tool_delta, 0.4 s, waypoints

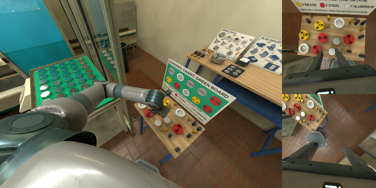R 443 279 23, 0 100 0, 91 0 -42, 128. L 120 593 328, 22 94 25, 74 0 -67, 52. Base. Head 25 50. Camera 763, 0 77 64, 100 0 0

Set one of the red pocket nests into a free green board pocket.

R500500500 L506428516501481494476 B500500500
